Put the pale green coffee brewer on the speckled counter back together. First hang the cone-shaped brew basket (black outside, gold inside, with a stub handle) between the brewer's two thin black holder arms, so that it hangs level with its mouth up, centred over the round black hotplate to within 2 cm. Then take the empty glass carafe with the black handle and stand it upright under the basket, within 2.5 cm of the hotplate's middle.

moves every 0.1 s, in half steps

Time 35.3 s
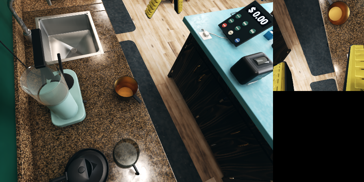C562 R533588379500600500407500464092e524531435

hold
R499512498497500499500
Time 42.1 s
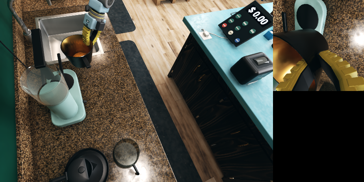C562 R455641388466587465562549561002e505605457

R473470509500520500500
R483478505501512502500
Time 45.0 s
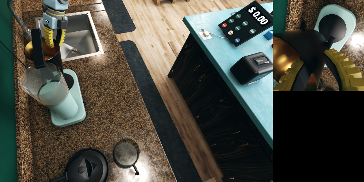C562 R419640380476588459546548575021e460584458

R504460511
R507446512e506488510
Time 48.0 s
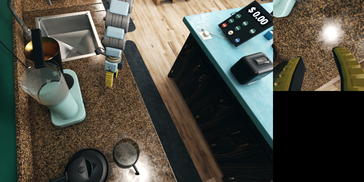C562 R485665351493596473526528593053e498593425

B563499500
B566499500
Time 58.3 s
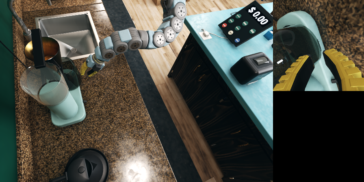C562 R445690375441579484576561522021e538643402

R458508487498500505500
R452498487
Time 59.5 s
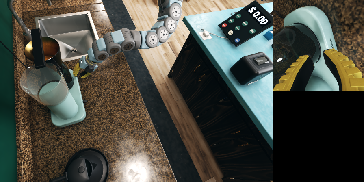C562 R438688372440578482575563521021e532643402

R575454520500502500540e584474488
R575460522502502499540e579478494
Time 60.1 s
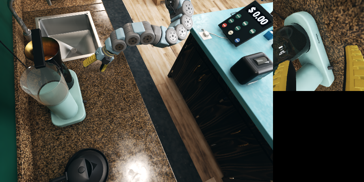C562 R459677378439578482575563520090e553636401

R506496500502500499500
hold
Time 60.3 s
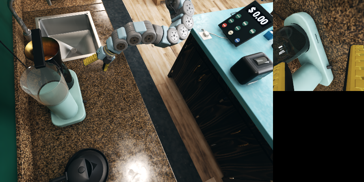C562 R459676378440578482575563521092e554636401

hold
hold
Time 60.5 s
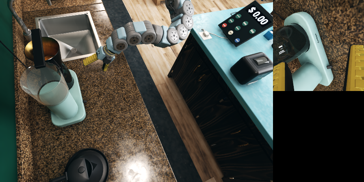C562 R459676378440578483575563521092e554636401

hold
hold
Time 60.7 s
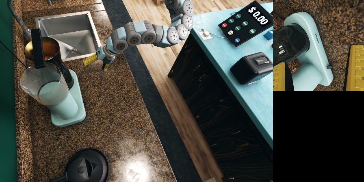C562 R459676378440578483575563521092e554636401

hold
hold
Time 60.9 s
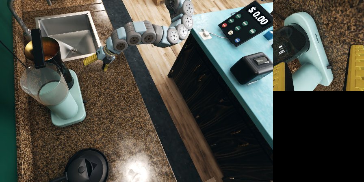C562 R459676378440578483575563521092e554636401

hold
hold
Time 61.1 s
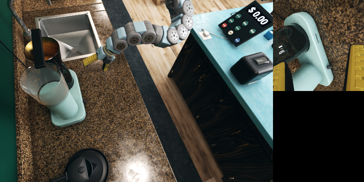C562 R459676378440578483575563521092e554636401

done
